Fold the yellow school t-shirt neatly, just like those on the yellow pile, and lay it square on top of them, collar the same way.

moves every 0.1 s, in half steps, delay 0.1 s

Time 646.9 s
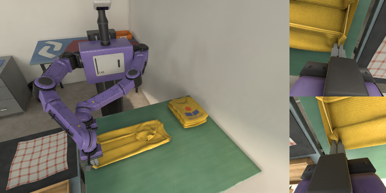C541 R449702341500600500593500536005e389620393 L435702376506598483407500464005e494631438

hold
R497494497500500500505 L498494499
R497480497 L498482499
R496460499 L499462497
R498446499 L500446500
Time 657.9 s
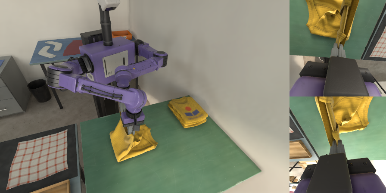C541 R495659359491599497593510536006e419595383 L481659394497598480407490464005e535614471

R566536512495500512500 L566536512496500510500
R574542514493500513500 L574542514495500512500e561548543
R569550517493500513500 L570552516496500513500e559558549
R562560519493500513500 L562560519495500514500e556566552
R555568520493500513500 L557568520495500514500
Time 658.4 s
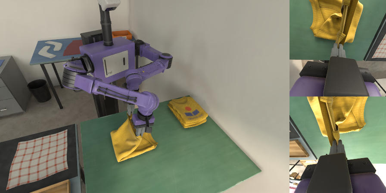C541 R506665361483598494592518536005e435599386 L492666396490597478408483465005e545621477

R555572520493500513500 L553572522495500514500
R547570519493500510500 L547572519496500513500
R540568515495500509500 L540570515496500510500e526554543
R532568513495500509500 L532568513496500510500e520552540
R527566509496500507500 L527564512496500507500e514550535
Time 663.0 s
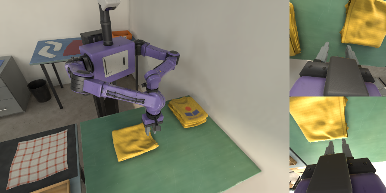C541 R518669368497600498593503536028e437603386 L524672411503598482407496464056e560623496

R420474507507510501500 L558490540508492494500e518488533
R443486526514518502500e454490488 L546496526517484488500e500478503
R463494540520526502500e463500490 L537502515523476484500
R473498544521528503500 L534502507525474482500
R475498545521530501500 L533502506526472481500
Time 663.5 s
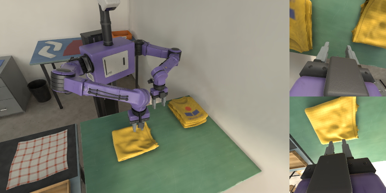C541 R502665371497600504596502529028e422600382 L535670419508599489409503458056e563620502

R476496546521530501500 L531502507525474482500
R476496546521530501500 L530500509526472481500
R478498545521530501500 L530500509525472482500
R479498546521530501500 L530500509526472483500e469476457
R479498546521530501500 L530502509525474482500
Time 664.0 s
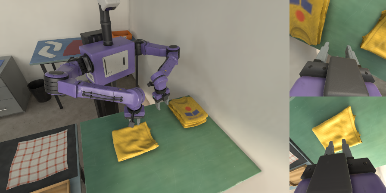C541 R498664379499598518600499508028e415602380 L541670420521597509420523444056e558613494

R479496546521530501500 L530500509525474482500
R479496546523530502500 L530500509526474481500
R478496545523530502500 L530498509526474481500
R478496545521530501500 L529498507525474482500
R478496545521530501500 L527498509525472482500
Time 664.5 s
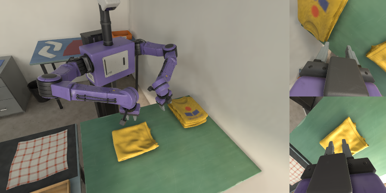C541 R494664389504595532599500487028e408605378 L547671422529591531436542436056e551608485

R479496546521530501500 L527498509525472482500
R481496547521530501500 L527498509525472482500
R481496545521530501500 L527498509525474482500
R481498545521530501500 L526498507525474482500
R481496545521530501500 L526498507525474482500
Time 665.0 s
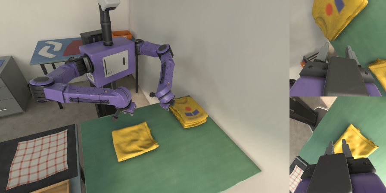C541 R489663398512589544594504466028e399609378 L553670423531580552455561435056e541607476

R481496545521530501500 L526496507525474482500
R482496540520528502500 L524496506525476482500
R486496530516520501500 L517496502518482487500
L508496500
hold
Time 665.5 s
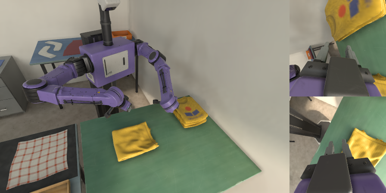C541 R486662406521583552586510449028e390613379 L558670425529565570474576440056e528615467

hold
hold
hold
B500500498
B500500490
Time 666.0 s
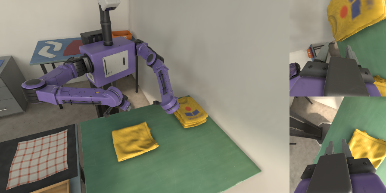C541 R485662407522582553585511448028e389613379 L558670425529564571476577441056e527616466

B500500478
L499500499 B500500465
B500500454
R497500497 L497500497 B500500444
B500500436
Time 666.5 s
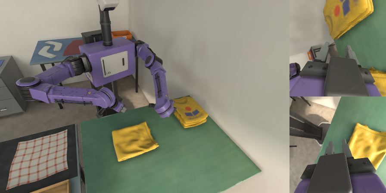C541 R477662403526582551580511441028e379613384 L551670415535564568471577443056e523616459

L498498499498502499500 B500500428
R497500501 L498498499 B500500422
B500500418
L498500499500500500500 B500500416
B500500415
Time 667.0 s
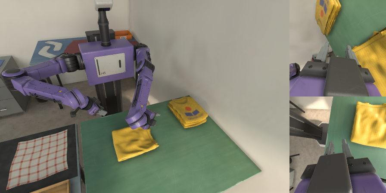C541 R450662397538582543563511423028e350613404 L525670390552564557457577452056e509616439

L499500502 B500500416
B500500420
B500500424
B500500431
B500500438
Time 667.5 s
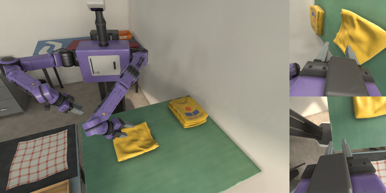C541 R419662399549582530538511408028e326613433 L488670370565564540445577466056e488616423

B500500448
L504500500 B500500458
B500500470
R504498500 B500500482
L504500500
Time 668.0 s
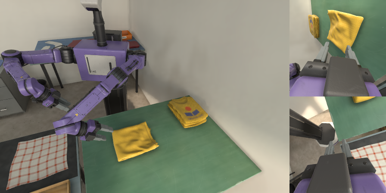C541 R401662404554582521522511403028e315613454 L465670364571564528440577476056e473616416

L504500500
R504500498
hold
hold
hold
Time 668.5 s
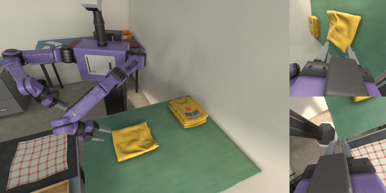C541 R401662404554582520520511403028e315613455 L464670364572564527440577477056e472615415

E504500
E524500
E555500
E589500
E611500
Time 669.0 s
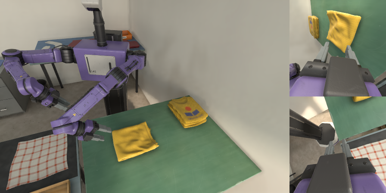C541 R401662404554582520521511403028e315613455 L464670364572564527440577477056e473615415

E613500
E594500
E560500
hold
hold
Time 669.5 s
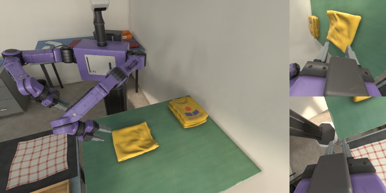C541 R401662404554582521521511403028e315613455 L464670364572564527440577477056e473615415

hold
hold
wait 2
L506526501499500502496
L514550504497500505500e521502489
L519574507498498508496e529508487
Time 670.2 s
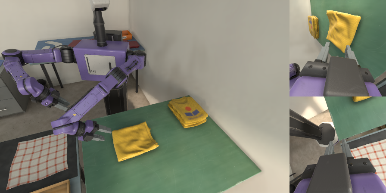C541 R401662404554582520521511403028e315613455 L464671364571565527440576477052e473616415

L520580505498498508500e531514491
L520582505498498508496e530522490
L519582507498500508500e530524490
L519572507498500508500e530520490
L517560506e526518492
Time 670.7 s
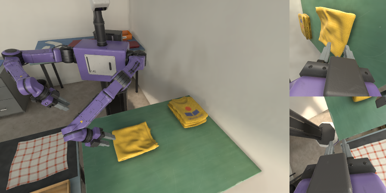C541 R401662404554582520521511403028e315613455 L468687365568568527436573475044e478619413

L516550508
L516544508498500503500
L516534508
L519520507
L519510507
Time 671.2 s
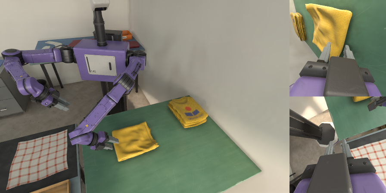C541 R401662404554582520521511403028e315613455 L471697367566570526434571474044e483622411

L519504507
L513502506
hold
hold
hold
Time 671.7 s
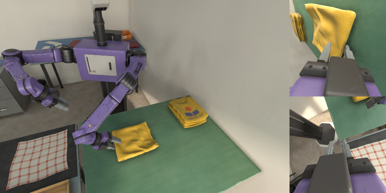C541 R401662404554582521521511403028e315613455 L474698368566571526434571474044e486620411

L502502501498500508497
L503506502495500516500
L506506501492500521500
L504506500492500521495
L500506500493500515500
L496506500496500510495
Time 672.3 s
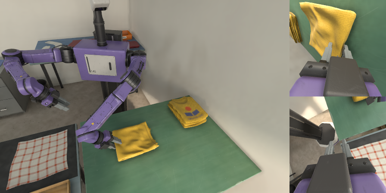C541 R401662404554582520521511403028e315613455 L475698368559577523428564472036e492616410

L494506499
L492504498499500502495
L492506498
L492506498500500500495
L494506499
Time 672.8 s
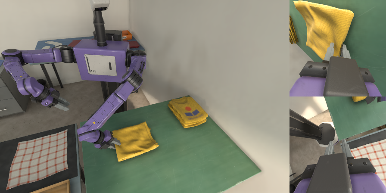C541 R401662404554582520521511403028e315613455 L474700368556580522426560471026e493616410

L495506497500500500495e496512500
L494506499e500514500
L492506498500500500495e497514501
hold
L495502497500500500497
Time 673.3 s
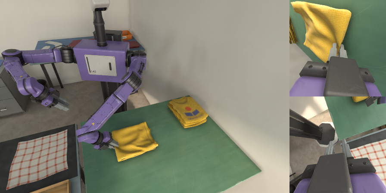C541 R401662404554582520521511403028e315613455 L472701367556580522426560471011e492618410

hold
L498502499500500500497
hold
hold
hold
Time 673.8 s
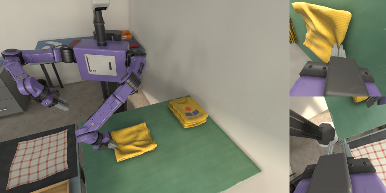C541 R401662404554582520521511403028e315613455 L472701367556580522426561471005e491619410

hold
L500502500499500502505
hold
L500494500500500500500
L502482501502500497500
L502470501504500493500
L503462502505500491500
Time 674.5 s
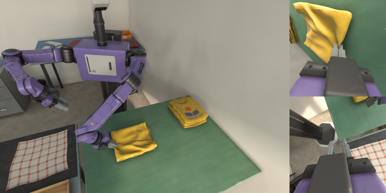C541 R401662404554582520521511403028e315613455 L472700367557579522426561471005e491618410

L508452502502500497500
L513442506498500503500
L519434507496500510500e555436506
L523428509496498514500e566436507
L524426510496498514500
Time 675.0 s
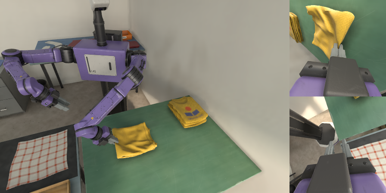C541 R401662404554582521521511403028e315613455 L474689368557580522426560471005e494611410

L523426509495498516500
L524428510494500517500
L529432513493500519500
L536434515492500521500e587452530
L540436515491500523500e591458535
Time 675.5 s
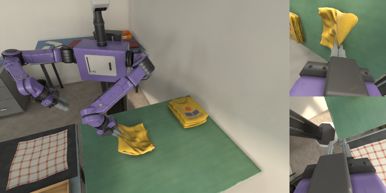C541 R401662404554582521521511403028e315613455 L479675370547587518419550468005e508598414

L540436515491500523500e594466539
L537436516493500524500
L530448512494498517500
L518468509497498512500
hold
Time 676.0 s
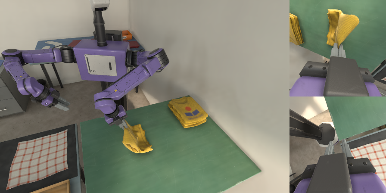C541 R401662404554582521521511403028e315613455 L487663373533594513413535466005e526591421

hold
hold
hold
hold
L516484505496500507500
L530468512493500515500
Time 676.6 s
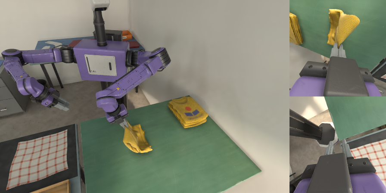C541 R401662404554582520521511403028e315613455 L487662373532594513413534465005e528590422

L543454517492500521500
L549448520491500523500e585502557
L550448521493500524500
L550448519491500523500
L547452519493500524500
